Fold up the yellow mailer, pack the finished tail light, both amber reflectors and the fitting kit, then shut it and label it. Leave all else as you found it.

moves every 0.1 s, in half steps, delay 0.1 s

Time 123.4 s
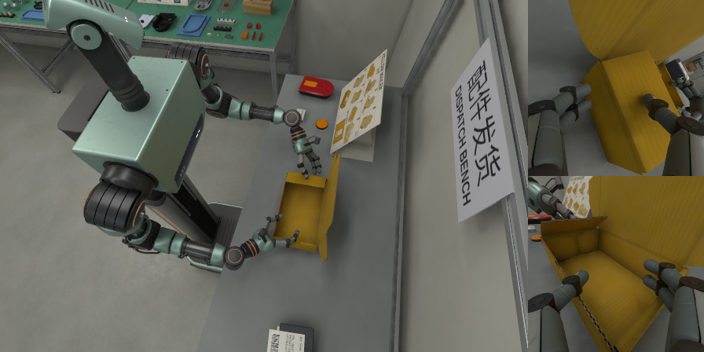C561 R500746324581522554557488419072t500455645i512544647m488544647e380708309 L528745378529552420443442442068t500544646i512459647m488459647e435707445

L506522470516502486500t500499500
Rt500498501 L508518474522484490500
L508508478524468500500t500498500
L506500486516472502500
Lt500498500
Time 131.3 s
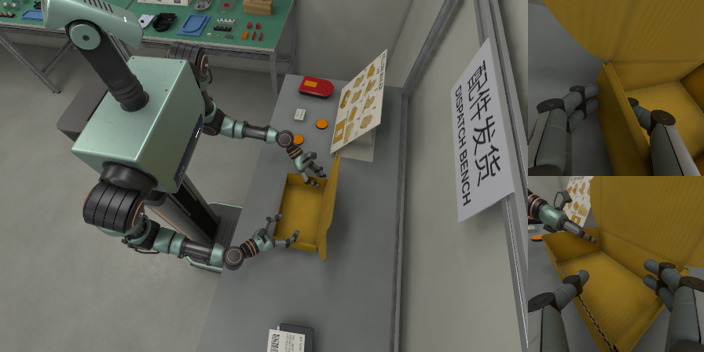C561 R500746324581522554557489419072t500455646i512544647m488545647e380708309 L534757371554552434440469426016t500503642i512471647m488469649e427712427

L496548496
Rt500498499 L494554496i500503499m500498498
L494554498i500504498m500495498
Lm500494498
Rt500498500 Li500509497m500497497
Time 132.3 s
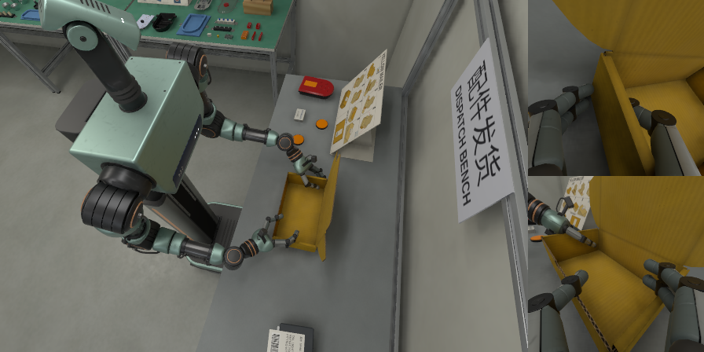C561 R500746324582522553557488418073t500454645i512544647m488544647e380708310 L534760370554555436443469424032t500506642i512459647m488454646e428712425

Lt500511500i500493499
Lt500510499i500500499m500494500
Rt500500501 Lt500512500i500504500m500491500
Rm500500499 Lt500514501m500489500
Lt500517501m500486499
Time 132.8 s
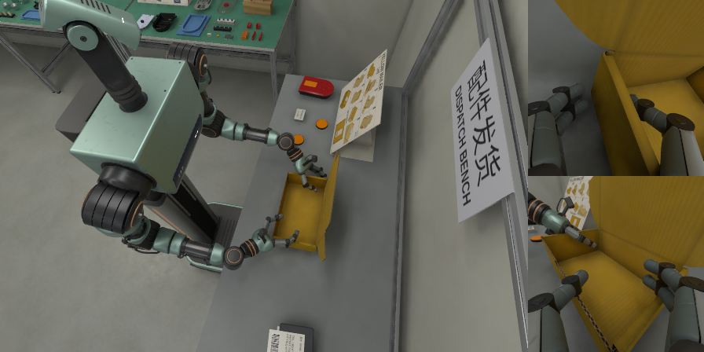C561 R500746324582522554557488418073t500454646i512544647m488544647e380708310 L534760371553555436442469425053t500523642i512452646m488455647e428712425

Lt500520501m500484498
hold
hold
hold
R498510498m500500501 L494514504t500494500m500497500
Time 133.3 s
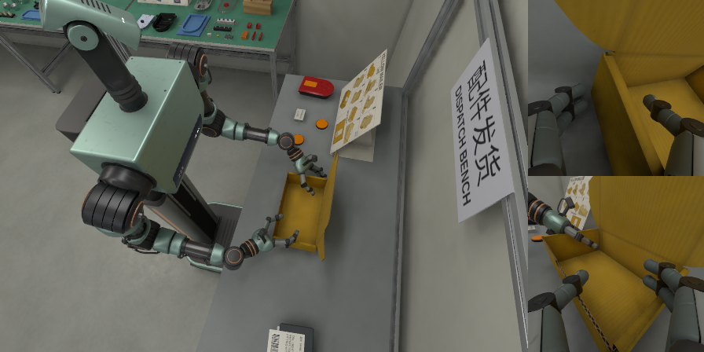C561 R500746324581522554557489419073t500454646i512544647m488544646e380708310 L534760371553555435441468426074t500545643i512453647m488454646e429712426

R496490496 L492494506t500497500m500499500
R492462496 L490468508t500499500m500501500
R488432496t500500499 L490438510t500502500i500502500m500502500
R486416498 L486418510t500504501m500503500
R484418498 L486416508
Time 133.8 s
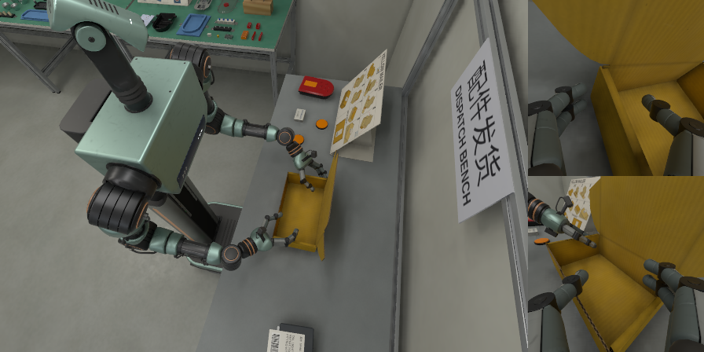C561 R499737323581524554558488419073t500454646i512544647m488544647e376707310 L533752372552554434440468427073t500543643i512454647m488453646e426712429

R492448498 L492448504t500502502
R498478500 L498480502t500500501m500501501
Rt500501500
L500502500
hold
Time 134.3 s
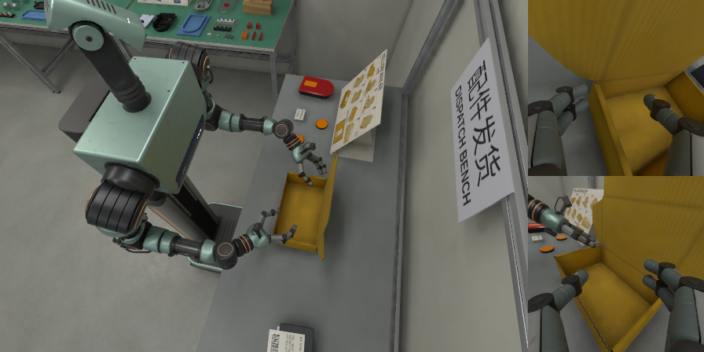C561 R497728323581524554558487419073t500454645i512544647m488544647e373705310 L532743373553553433439468427074t500546645i512455647m488455647e424711433

hold
L496500500
R498502498 L496500502
L496500502
hold
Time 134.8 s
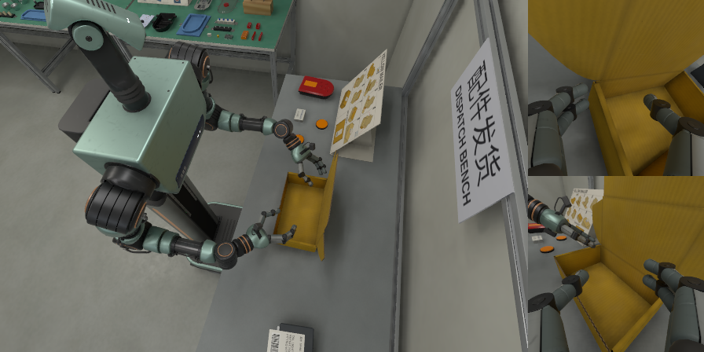C561 R497728323581523554558487419072t500455645i512544647m488544647e373705310 L531743373553553433439468427074t500546645i512455647m488456647e424711433

hold
R480504466498508512500 L484462516510500504500t500505501i500495500m500495500
R464508434494518526500 L470430534522498508500t500513501i500487500m500487500
R456506422490524538500 L452438552534496510500t500521500i500482500m500479500
R460504430490528544500 L440472564540496512500t500526499i500479500m500478500
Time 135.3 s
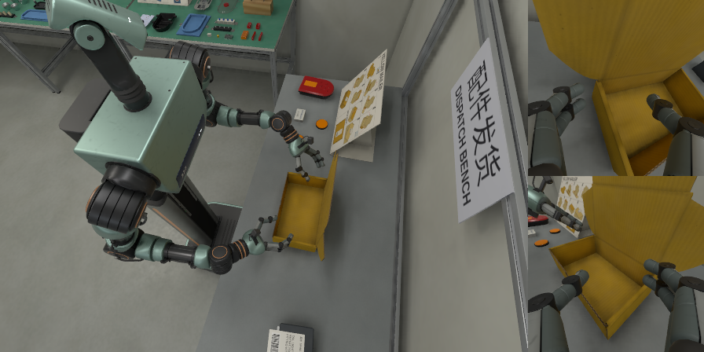C561 R493730315581535547553491415072t500455645i512544647m488544647e368704302 L527735378551561439441473424089t500554646i512448647m488448647e423710437

R466504432490534550500 L434494576544496516500t500518499i500485500
R468506432488536554500 L432500584546496516500t500507500i500491500m500490499
R468506430488536554500 L432504584540498514500t500503500i500494500
R466508426488538554500 L430504582532498512500
R462508420490534548500 L450502556520500508500t500501500m500499500
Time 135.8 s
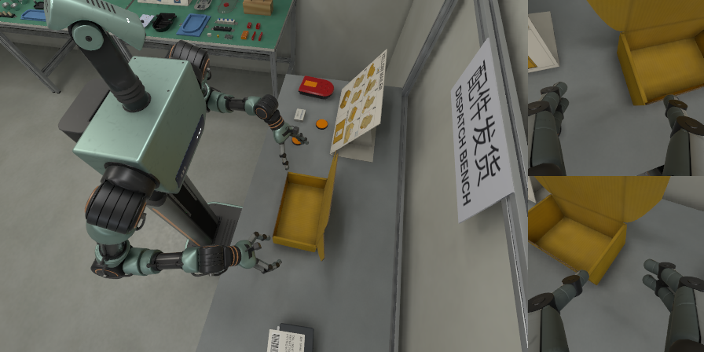C561 R484732296567572520528501404072t500455645i512544647m488544647e365701288 L510734399544584467445496416126t500575646i512427647m488427646e417703452

R462510418490528540500 L476502524
R472508438494516526500 L496500502
R488504468498508512500
hold
hold
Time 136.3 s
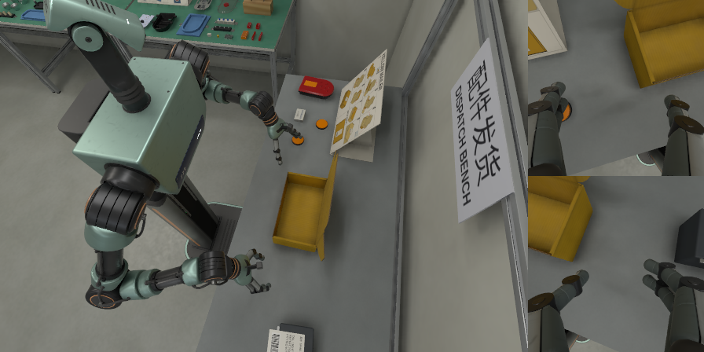C561 R477734281550587506512500401072t500455645i512544647m488544647e370696269 L505734403541587473445500416126t500575646i512426647m488426646e416697463

hold
R498500502
L500500500
R498502502 L500500502
hold
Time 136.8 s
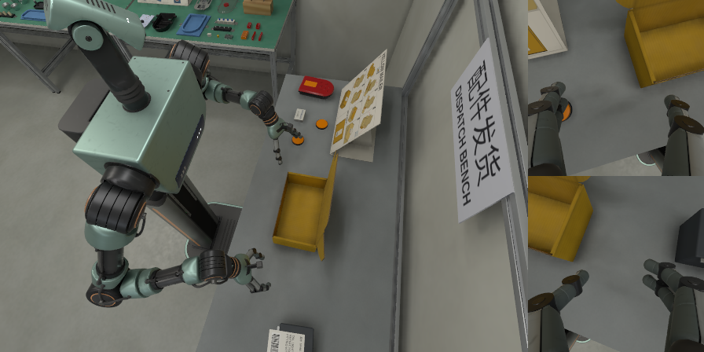C561 R477734282550587506512500401072t500455645i512544647m488544647e370697269 L506734404541587472445500416126t500575646i512426647m488426647e416697463

hold
hold
hold
B498502499
B492511495
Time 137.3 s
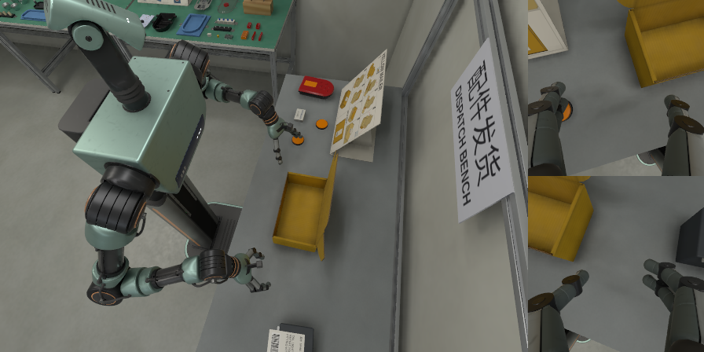C561 R477734282550587506512500401072t500455645i512544647m488544647e370697270 L506734404541587472445500416126t500575646i512426647m488426647e416696464

B484525489
B478535485
B477536484
B482527488
B491513494
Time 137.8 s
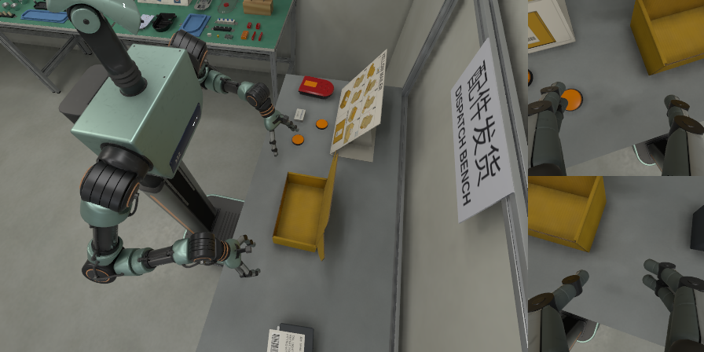C561 R468734296550586504507500400072t500455645i512544647m488544647e362697285 L501734416540587470442499419126t500575646i512426647m488426647e415695477

hold
hold
R504504488
hold
hold
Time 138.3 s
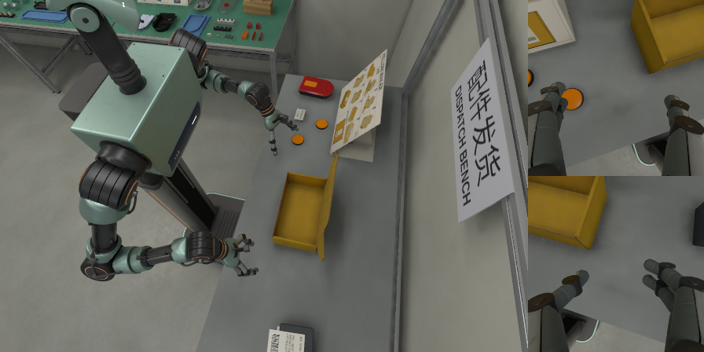C561 R467735294550587504507501400072t500455645i512544647m488544647e360697288 L502734415540587471441500419126t500575646i512426647m488426647e415696480

hold
hold
hold
hold
hold
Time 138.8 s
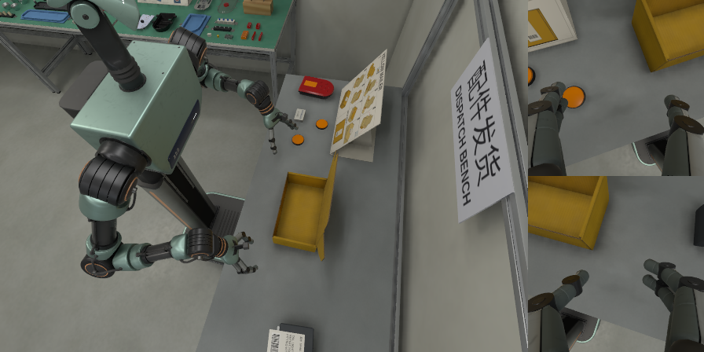C561 R467734296550587504507500400072t500455645i512544647m488544647e360697289 L501734416540587470441500419126t500575646i512426647m488426647e415696480

L524502528500498500500
L550506554498498502500
L568510572498496502500
L576512580498494504500
L582512588498492504500
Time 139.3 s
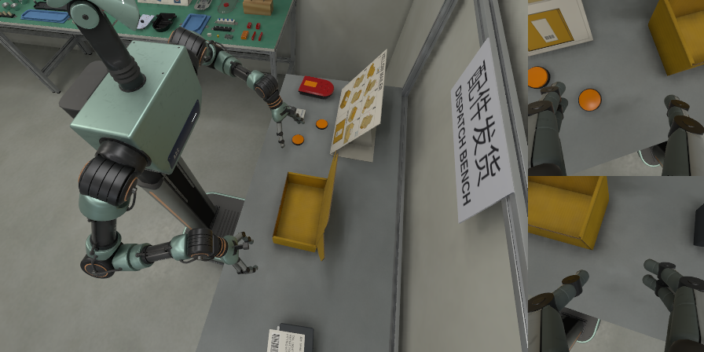C561 R467734296550587503507500400072t500455645i512544647m488544647e360697289 L511736427540587470443498418126t500575646i512426647m488426647e427684495

L584510596498492504500
L580508596500492504500
L576508598500492504500
L576508602502492504500
L572506604502492504500
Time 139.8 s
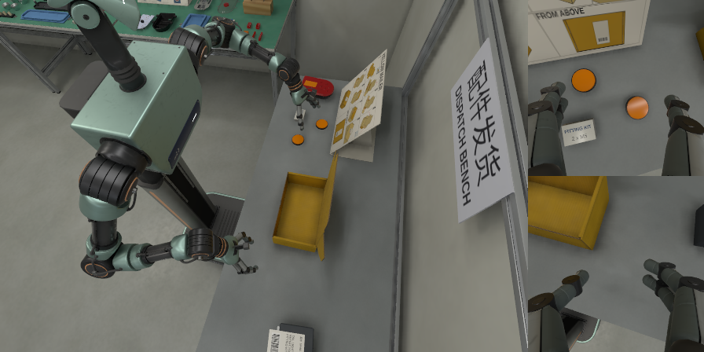C561 R467734296550587504507500400072t500455645i512544647m488544647e360697289 L533739452537588472449495414126t500575646i512426647m488426647e442667504

L564506604502492504500
L556504608504492504500
L548500616506492502500
L534494618506492502500
L519492622508492502500
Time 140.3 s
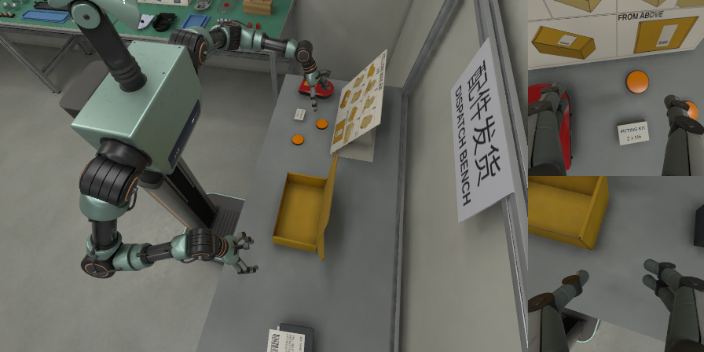C561 R467734296550587503507500400072t500455645i512544647m488544647e360697289 L548740480536590477455495411126t500575646i512426647m488426647e449669502

L503490624508492502500
L495496626508492502500
L491514620508494502500
L490528598506496502500
L494522554
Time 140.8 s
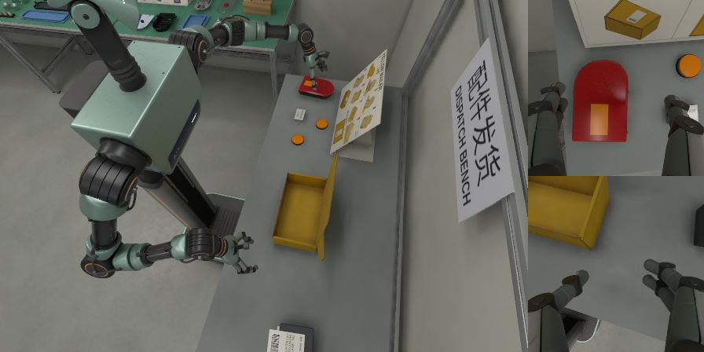C561 R467734296550587503507500400072t500455645i512544647m488544647e360697289 L548741512535592484460499408126t500575646i512426647m488426647e453665502

L496508518
L498498500
L496496498502498500500
hold
hold
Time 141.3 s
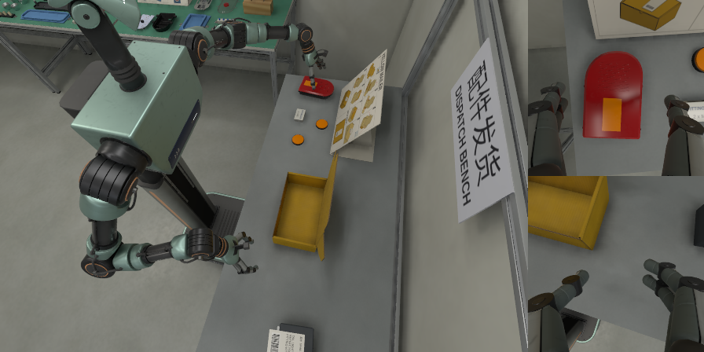C561 R467734296550587503507500400072t500455645i512544647m488544647e360697289 L548743516535593485461500408126t500575646i512426647m488426647e455668500

L500534504
L500570506
L498582500
L500562500
L498546500
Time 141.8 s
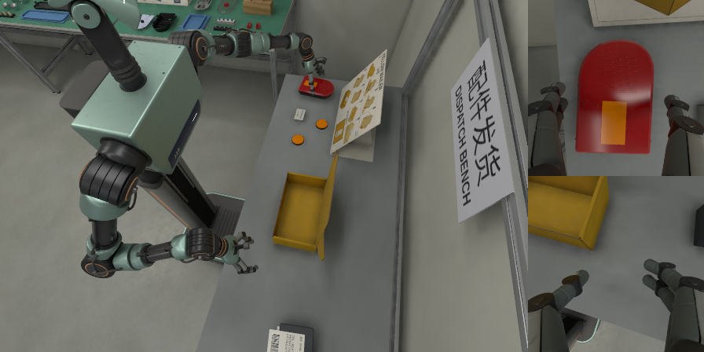C561 R467734296550587503507500400072t500455645i512544647m488544647e360697289 L548756517535593485461500408126t500575646i512426647m488426647e459675494

L496530498
L496516498
hold
hold
hold
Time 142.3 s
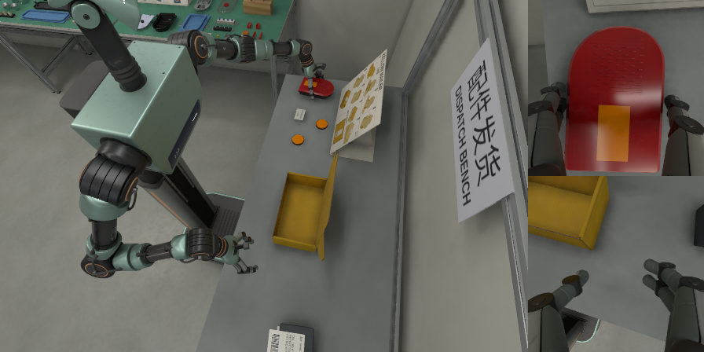C561 R467734296550587503507500400072t500455645i512544647m488544647e360697289 L548762517535593486462500408126t500575646i512426647m488426647e464678489

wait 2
L496494498
hold
L496494500
L498496500
hold
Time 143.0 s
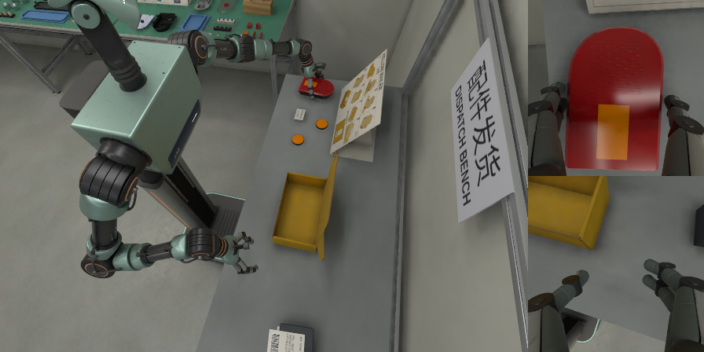C561 R467734296550587503507500400072t500455645i512544647m488544647e360697289 L548762517535593486462500408126t500575646i512426647m488426647e463678489

Lt500496500i500504500m500504500
Lt500495500i500505500m500505500
Lm500505500
Lt500496500i500503500m500504500
Lt500497500i500504500m500505500
Lt500497500
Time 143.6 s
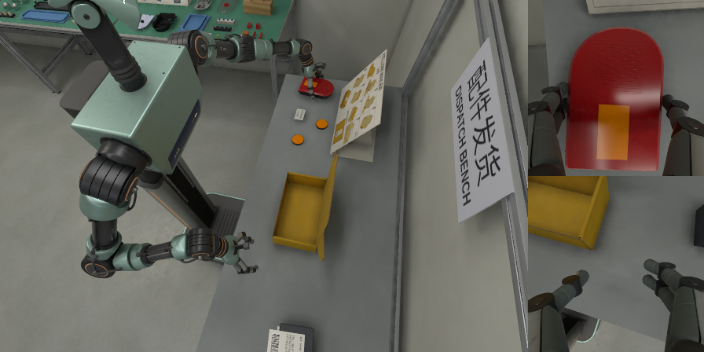C561 R467734296550587503507500400072t500455645i512544647m488544647e360697289 L548762517535593486462500408121t500570646i512431647m488432647e463678489

Lt500497500i500503500m500504500
Lt500497500i500503500m500499500
Lt500501500i500503500
Lt500498500i500501500m500503500
Lt500492502i500506501m500509501
Lt500484503i500511502m500514502
Lt500483503i500513503
Lt500483502i500514502m500514502
hold
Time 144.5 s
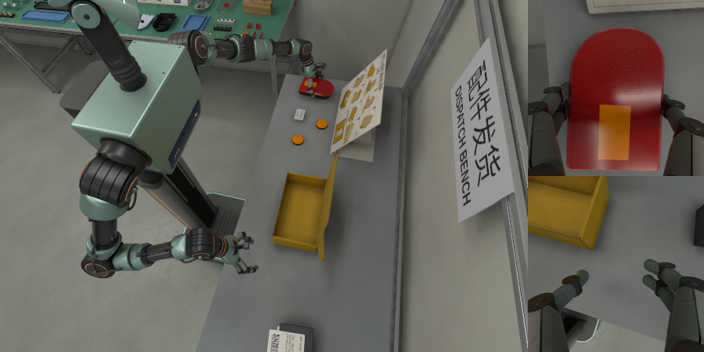C561 R467734296550587503507500400072t500455645i512544647m488544647e360697289 L548762517535593485462500408111t500565646i512436647m488437647e463678489

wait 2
L496480490
L494460480
L490438464500502498500
L484428444500506498500
L476428418498510498500
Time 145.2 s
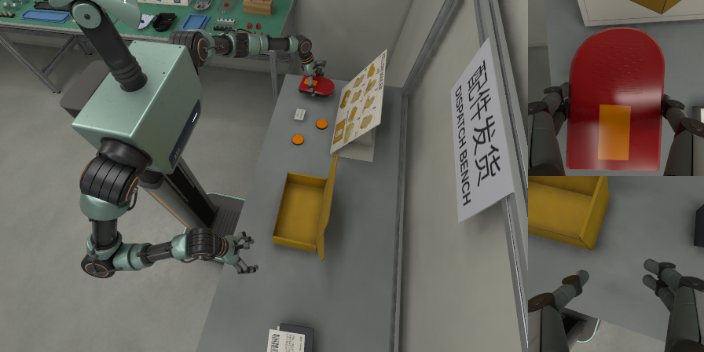C561 R467734296550587503507500400072t500455645i512544647m488544647e360697289 L547754512535593486461500408111t500565646i512436647m488438647e456675495

L472436394498510498500
L465458376496510498500
L463480368496512496500
L461500370496512496500
L461510372496510496500
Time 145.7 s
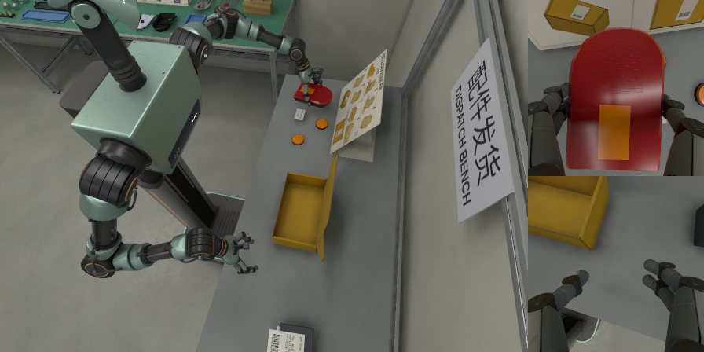C561 R467734296550587503507500400072t500455645i512544647m488544647e360697289 L539744484535592481453500412111t500565646i512436647m488438647e447659507

L457510374496508496500
L451504378496508496500
L443496380496508496500
L440488384496508496500
L434480388496506496500
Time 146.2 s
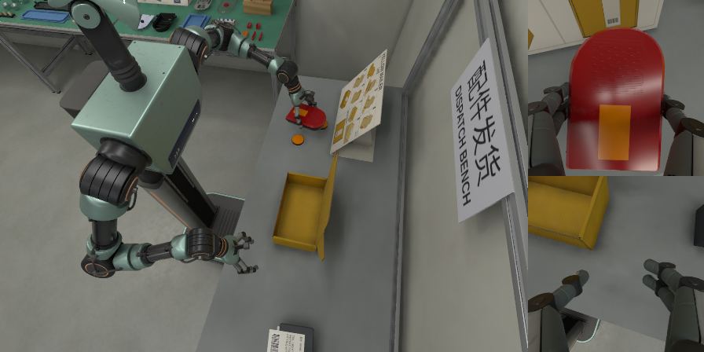C561 R467734296550587503507500400072t500455645i512544647m488544647e360697289 L528746453537590476447500415111t500565646i512436647m488438647e440669504

L430474390496506496500
L426470396496506496500
L424464400498506494500
L424462406498504496500
L428460414498504496500
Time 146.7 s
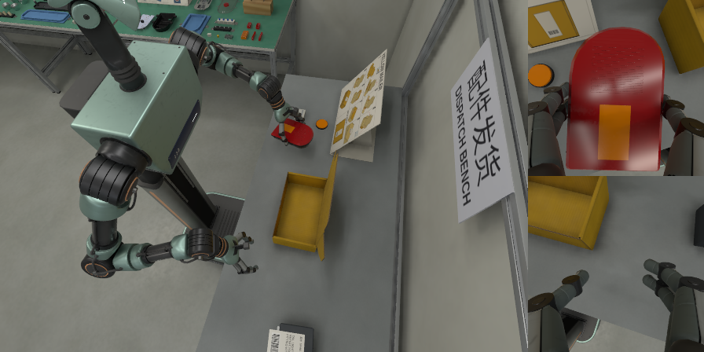C561 R467734296550587503507500400072t500455645i512544647m488544647e360697289 L510739426540587472443500418111t500565646i512436647m488438647e427685494

L448470442
L474484472
L494496494
hold
hold
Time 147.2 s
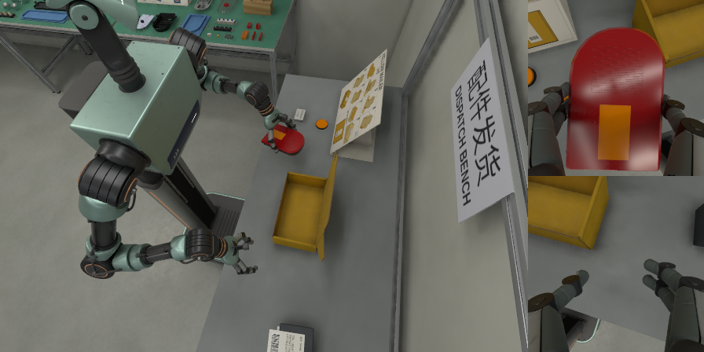C561 R467734296550587504507500400072t500455645i512544647m488544647e360697289 L501734416541587471442501419111t500565646i512436647m488438647e414698478

B498499496
B494498484
B487495467
B481493451
B476491438
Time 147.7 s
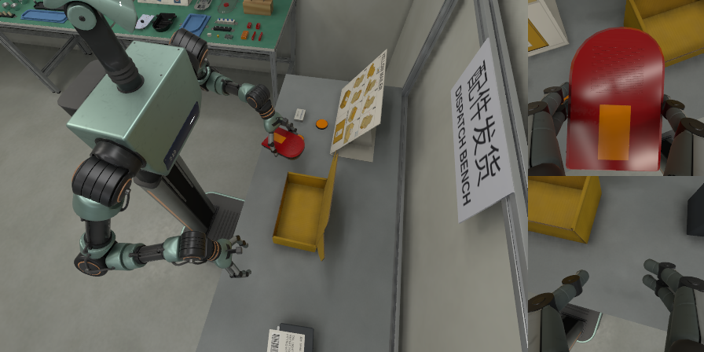C561 R459735292550587500501500400072t500455645i512544647m488544647e353697290 L501735409538587469437500423111t500565646i512436647m488438647e416697477

B473490430
B471490426
B472490427
B474491431
B477492440
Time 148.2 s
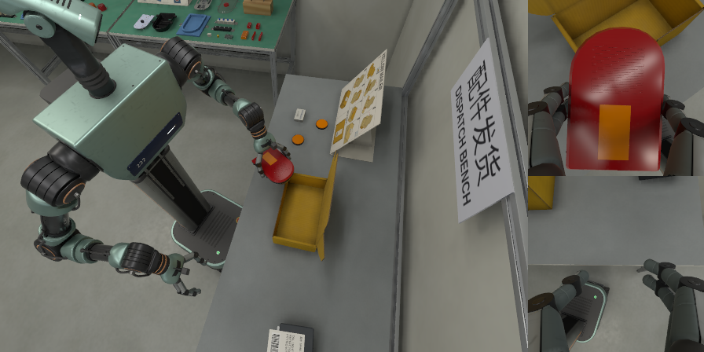C561 R419734278549586488476500403072t500455645i512544647m488544647e318697303 L489734382530587460419500441111t500565646i512436647m488438647e424698469

B481493451
B488495467
B494498483
hold
hold
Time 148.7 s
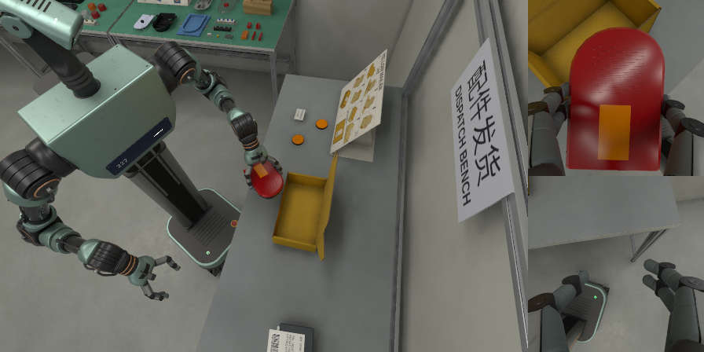C561 R398734276547586482464500407072t500455645i512544647m488544647e298697315 L480734370525587457413501452111t500565646i512436647m488438647e428698463

hold
hold
hold
L516496492500502500500
L540498480502508500500
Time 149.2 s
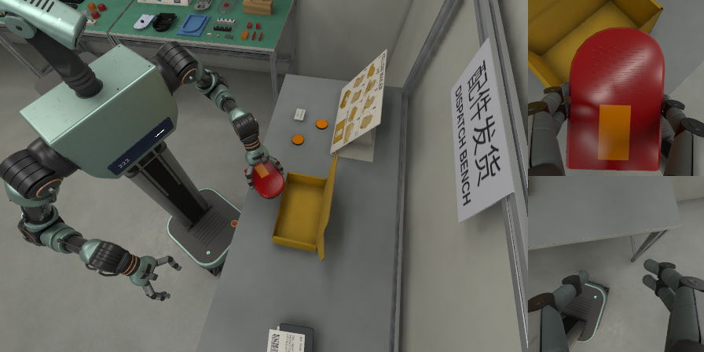C561 R399734276547587482464500407072t500455645i512544647m488544647e299697315 L481734370524587457413500452111t500565646i512436647m488438647e428697463

L564498470504526500500
L576500464508546502500
L584498462510556502500
L584496460512558500500
L582496460512560500500
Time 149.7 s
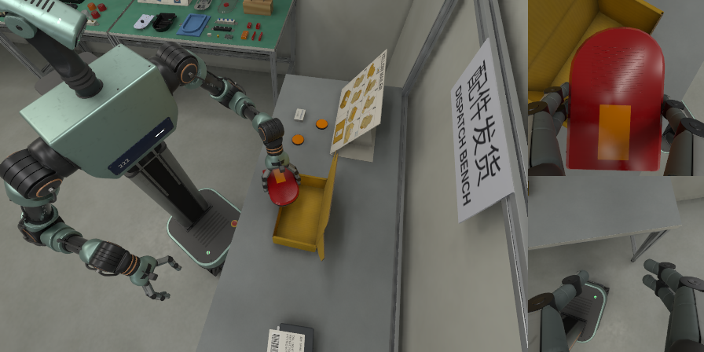C561 R399734276547587482464500407072t500455645i512544647m488544647e299697315 L499735361509590456402501482111t500565646i512436647m488438647e446700452

L574500458510558500500
L562514448508548500500
L548528440506538500500
L524524458504520500500
hold
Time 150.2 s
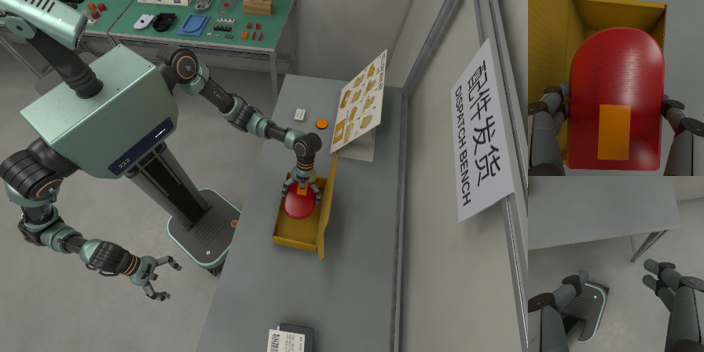C561 R399735276547587482464500407072t500455645i512544647m488544647e299697315 L515739348490593463403499524111t500565646i512436647m488438647e461702422

hold
hold
L500496504500500498500
hold
L500512494
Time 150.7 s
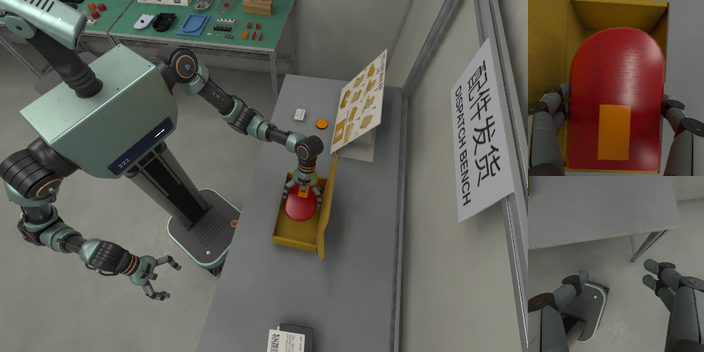C561 R399734276547587482464500407072t500455645i512544647m488544647e298697315 L515739348491593464403500525111t500565646i512436647m488438647e461702419

L498538484
L496560482
L498568484
L498564492
L498554496
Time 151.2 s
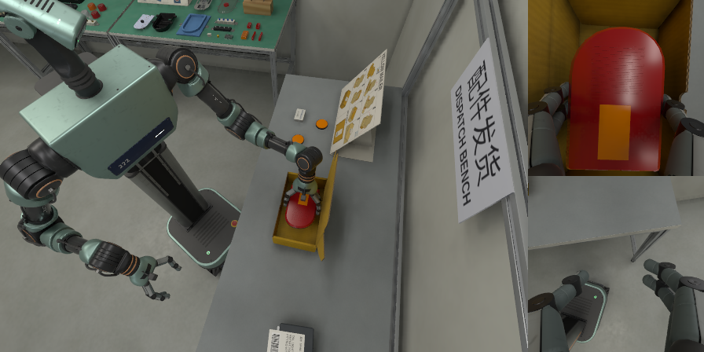C561 R399735276547587482464500407072t500455645i512544647m488544647e298697315 L515752344490593464403500525111t500565646i512436647m488438647e458704414

L498542500
L500532500
L500518502
L498506502
hold
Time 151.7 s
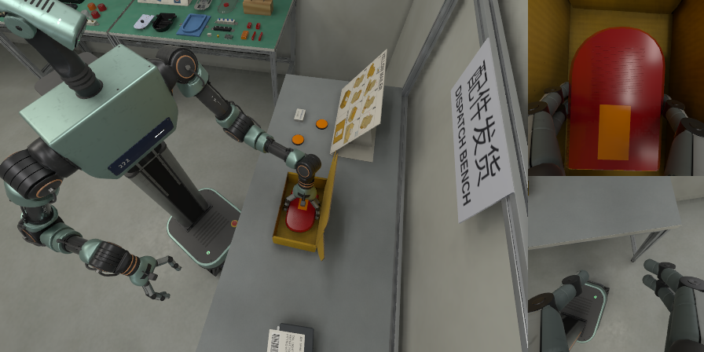C561 R399734276547587482464500407072t500455645i512544647m488544647e298697315 L515761344491593464403500525111t500565646i512436647m488438647e457704412

hold
hold
L498500502t500492501i500507501m500507501
Lt500501500i500501500m500500501
Lt500501500i500498500m500498500
Lt500502500i500497500m500497500
Lt500503500i500496500m500497500
Lt500504500m500497500
Li500499500m500497500
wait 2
